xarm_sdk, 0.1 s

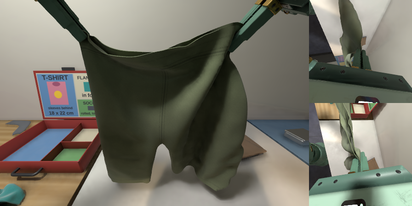R 483 -161 507, 37 45 -81, 91 -1 41, 4. L 487 154 526, 36 -45 -82, 92 0 40, 4. Base. Head 0 24. Camera 222 0 487, 91 0 -41, 0 -100 0
right.set_servo_cartesian([482.9, -161.0, 506.8, 153.0, -24.4, 101.1])
right.set_gripper_position(27)
left.set_servo_cartesian([487.0, 153.8, 526.1, 154.1, 24.3, 78.7])
left.set_gripper_position(27)
base.move(0.0, 0.0, 0.0)
head.move(0.0, 24.2)

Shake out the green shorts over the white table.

right.set_servo_cartesian([485.2, -162.2, 523.8, 152.7, -22.5, 101.6])
right.set_gripper_position(24)
left.set_servo_cartesian([485.5, 158.8, 523.7, 153.1, 22.7, 78.4])
left.set_gripper_position(39)
base.move(0.0, 0.1, 0.0)
